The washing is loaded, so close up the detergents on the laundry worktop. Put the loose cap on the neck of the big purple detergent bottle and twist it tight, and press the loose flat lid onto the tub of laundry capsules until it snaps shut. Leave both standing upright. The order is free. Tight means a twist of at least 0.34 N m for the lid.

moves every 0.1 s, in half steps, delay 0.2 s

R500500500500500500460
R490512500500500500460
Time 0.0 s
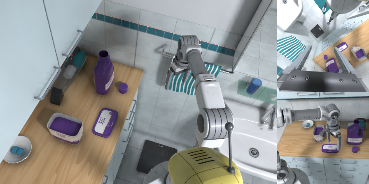C554 R560739430500600500412500452080e569668345

R472532502500500500464
R452556504
R436576508500498500500
R424590508
R416598507
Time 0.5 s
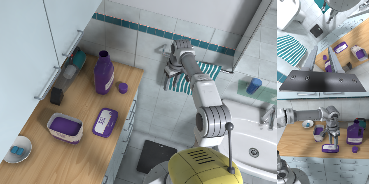C554 R552749430500600500412500452036e568668348

R414598507500498500500
R414600507
R416598507
R416598507502498502500
R416598507
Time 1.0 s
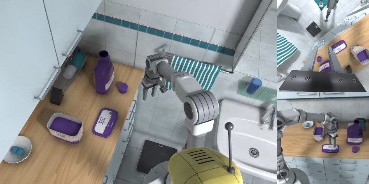C554 R530775432501600499413500451036e559672363

R416600507
R414600507500498500500
R414600507
R416598507502498502500
R416600509502498502500
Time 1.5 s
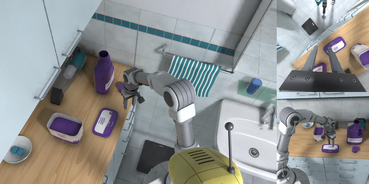C554 R508800434501600499414500450036e545683380

R416596509
R418594507500498500500
R428584506
R438574506
R454554506
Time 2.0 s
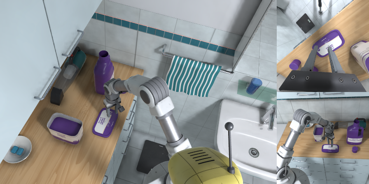C554 R487825436501600499414500448036e527701392

R466540504
R480522502502498502500
hold
hold
R500500500
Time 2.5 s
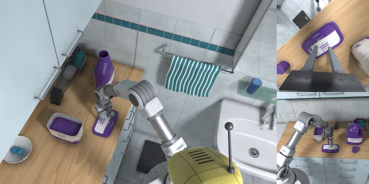C554 R479834437500600500415500447036e521709394

hold
R500514500
R500532500
R500544500
R500538500
R500530500
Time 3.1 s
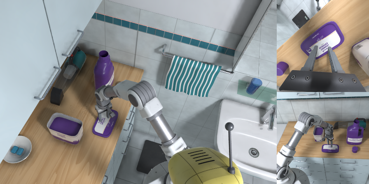C554 R479838437500600500415500447036e519712396

R502522500
R508514498
R518506496
R530506492
R536506490
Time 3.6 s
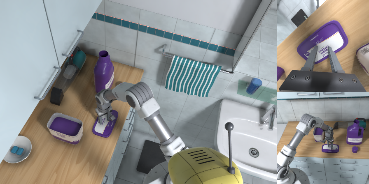C554 R480844437500600501415500447035e519714397

R536506490
R534506488
R534506488
R536506488
R536506490
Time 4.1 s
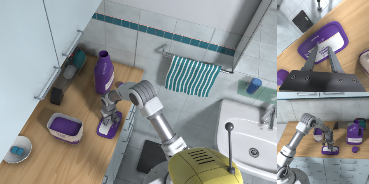C554 R487844435500600501415500447035e522711397

R534506490
R534506490
R534506490
R526506492
R514506494
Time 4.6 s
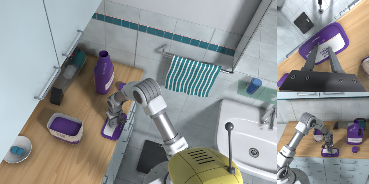C554 R496844432500600501415500447035e526708397

hold
hold
hold
R508484494496500504500
R514468486492500510500
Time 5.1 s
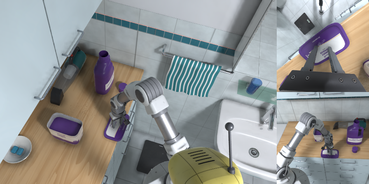C554 R498844432500600501415500448035e527707397

R522468470482500528500e596470531
R526484452472500544500e638490557
R532492448466500554500e670514571
R530490446466500556500e680538567
R526492448464500558500e684568561
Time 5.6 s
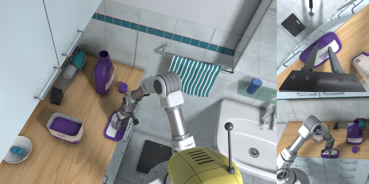C554 R504839423473595483419468450036e553704407

R524496454462502562500e688602553
R518504466462502566500e676636543
R508512478462502566500
R504520490462500566500
R502524496462500562500
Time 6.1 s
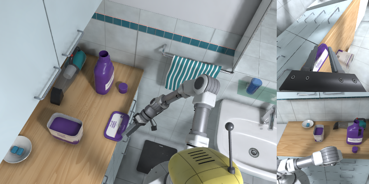C554 R509839412430558458450418470036e596731419

R502526500466500556500
R502522500472500546500
R502516500478500536500
R502510500484500526500
R500506500490500516500
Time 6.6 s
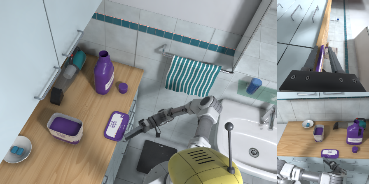C554 R510845412415505448495400497036e607770419

hold
hold
hold
R498500500
R486500504
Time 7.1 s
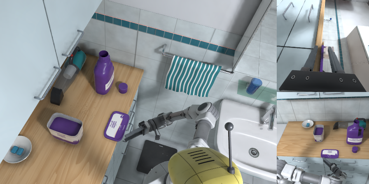C554 R510845412415500448500400500036e606776418

R474500508
R472500510
R478500508500500500464
R486500504
hold
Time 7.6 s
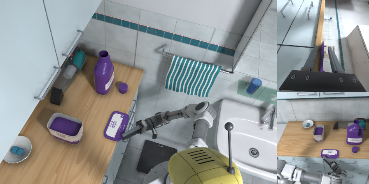C554 R504845414415500448500400500026e602777419

hold
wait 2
R500496500
R498476500502502496500
R490450500504504490500
R470424500510512472500
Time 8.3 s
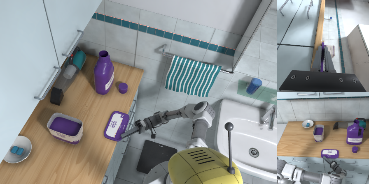C554 R504843414414501448499400500008e603775419

R450410498516518454500
R444404494522522442500
R442404492522524438500
R442406494520528438500e434294454
R442408494520530442500e414310433
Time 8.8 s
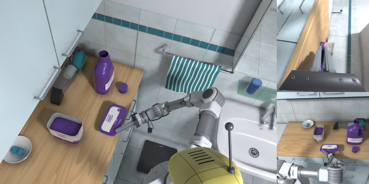C554 R494824414415536463465407490008e601732418

R434410496518536452500e395328415
R422414495514546458500e371340395
R410422495510560472500
R400432495508568488500
R398448495506574502500
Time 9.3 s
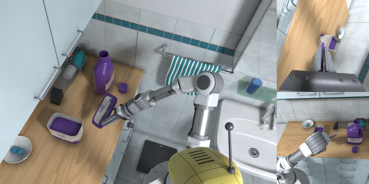C554 R474799412435576501424435502008e572689395

R398458495506574512500
R396470495512572520500e408536525
R390478495520568528500e378560531
R382490493530558536500
R382500493540548542500
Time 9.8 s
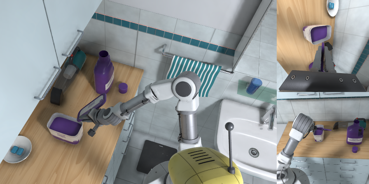C554 R447789410442567547446425539008e547691393

R386510491550536546500
R388516487558528546500
R404538487554520542500
R422566489546516534500
R450586494532510522500
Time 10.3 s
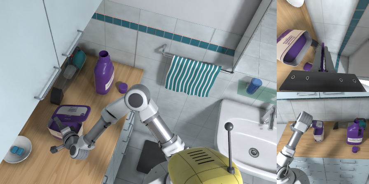C554 R418792407446518582490402514008e505722388

R478590498516504510500
R496576502
R500560504
R500536502
hold
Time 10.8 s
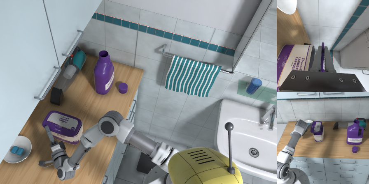C554 R412811406449500586500400500008e492747380

hold
hold
hold
R498506500
R498512500
R498516500
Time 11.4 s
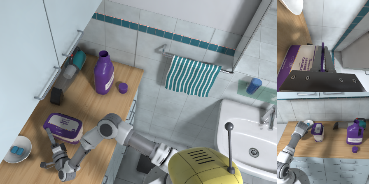C554 R412813406449500586500400500008e491748380

R500514502
R500510500
R500504500500500500526
hold
hold
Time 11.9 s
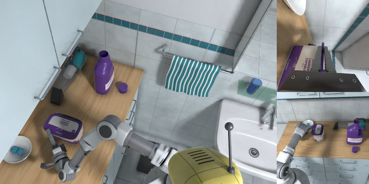C554 R412816406449500586500400500013e491751380

hold
R498498498
R494498482
R490500466496500498500
R496500464482500490500
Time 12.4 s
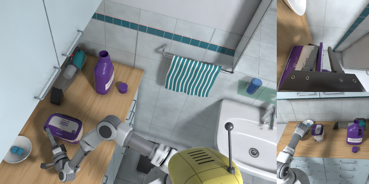C554 R411816406449500586500400500034e491751379

R504498476466500480466e522456530
R514496486452500472500e540434550
R518500484442500466500
R520498480438500464500
R522500480436500462500
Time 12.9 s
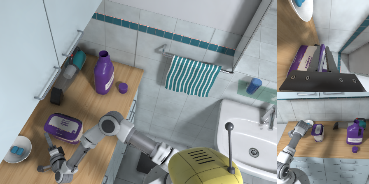C554 R412816399452530582485405526003e497739386

R524504484436500462500
R524506486434500462500e546490548
R524508490434500462500e538514546
R524512492436500462500e524534538
R524512494442500466500e512544528
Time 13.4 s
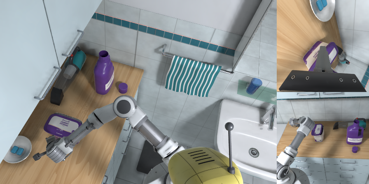C554 R419817395474586544457449574000e509732398

R522510494448500470500
R520508496458498476500
R516506500468498482500
R512504508480500488500
R510502516490500494500
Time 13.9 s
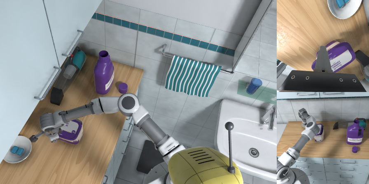C554 R424819394497600504449495586000e509742402

R508500518
R508500522
R506500520
R506500520
hold
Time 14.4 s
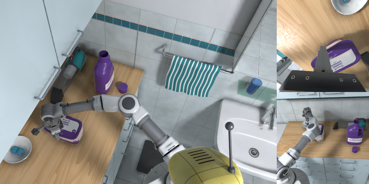C554 R426819398500600500449500586000e511744403

R502498506
R500482500
R500466502
R506464524
R516478554
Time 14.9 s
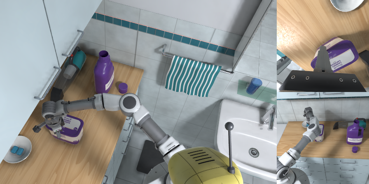C554 R426817400500600500449500586000e511742404

R520492568
R518498562
R514502546
R510502534
R504500518
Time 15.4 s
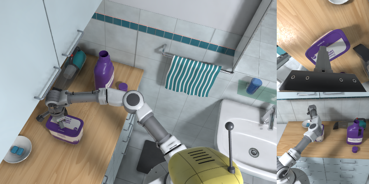C554 R430813413500600500449500586000e515742407

hold
R500500500
hold
R500502500
R500512500
R502524502
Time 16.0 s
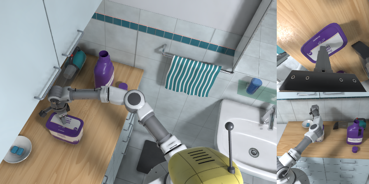C554 R431813416500600500449500586000e516742407

R502524502
R500516500
R500512498
R500516500
R500522500
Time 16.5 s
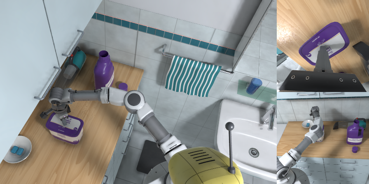C554 R431816416499600500449499586000e516743408

R500526500
R500530500
R500534500
R500534500
hold
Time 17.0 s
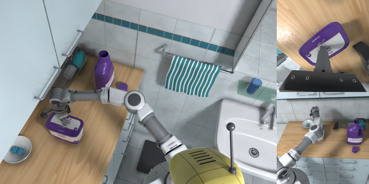C554 R431817416499600500449499586000e516744408

hold
R502508498
R508482500500498496540
R530456512512490496540
R556438530526480496540e548442520
R580464551540468492540e566440526
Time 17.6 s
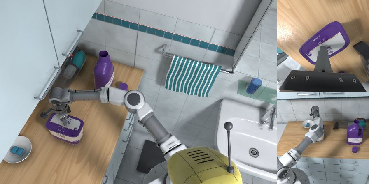C554 R435811418501600506445495583000e518740408

R594498565550458488540e574440524
R602514571556454486540e576444520
R600514571556454488540e576448516
R596516573552450488540e578456515
R594516577548444488539
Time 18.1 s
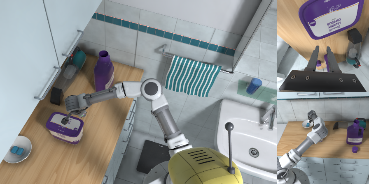C554 R457810433500589546420472554040e537725414

R587518581540440488500
R581520583534436488500e602478513
R575522584526434488500e614492515
R569524584520432486500e616496509
R563524584514430486500e612500503
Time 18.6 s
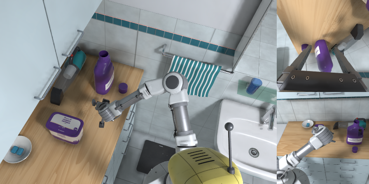C554 R479815454475570567404472494079e562718417

R561526584510428484500e600502497
R561526586508428484500
R561526584508428484500
R561528580508428484500
R560526576508430484500
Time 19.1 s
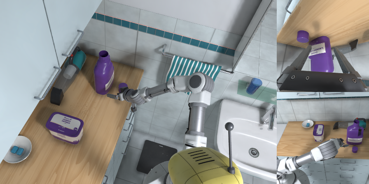C554 R497822478445570546428489431079e584719417

R554524564506440486500
R546520552504452490500
R532514536504466492500
R522510526504476494500
R510504512502486498500
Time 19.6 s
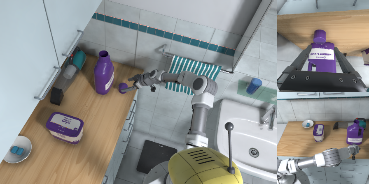C554 R508827492437574524463499407079e589729420

hold
hold
hold
hold
hold
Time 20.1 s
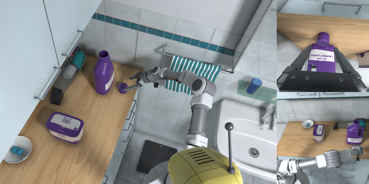C554 R510828493436574521468500405079e589731421

R498500500
hold
R498500500
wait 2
R490518504
R480538506
R472552508
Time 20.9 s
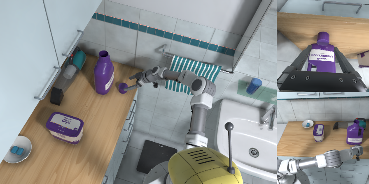C554 R509829493436574521468500405079e588732422

R472552510
R476546510
R480538506
R486526506
R488520504500500500460
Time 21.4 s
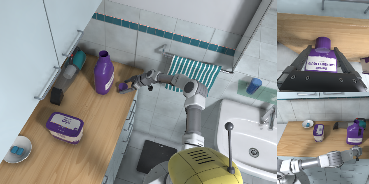C554 R502841495436574521469500405079e582743425

R492512504500500500460
R496504500500500500460
R500500500500500500460
R500500500500500500490
R500500500500500500490
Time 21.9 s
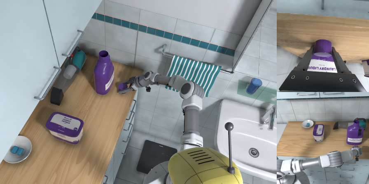C554 R501844496436574521469500405057e580746426

R500496500500500500490
R500476500
R500452500
R500422500
R500402500
R500386500
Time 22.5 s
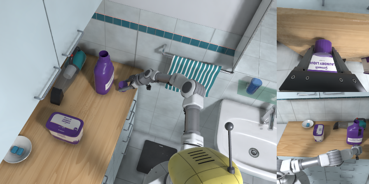C554 R501835496436574521468500405057e581739425

R498378500
R494376502
R488376504
R480378506
R474380508
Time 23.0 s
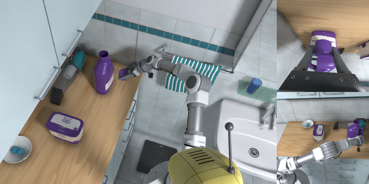C554 R499801497436574521468500405057e579718417

R468382508
R464384510
R450392514
R436412520
R420446523
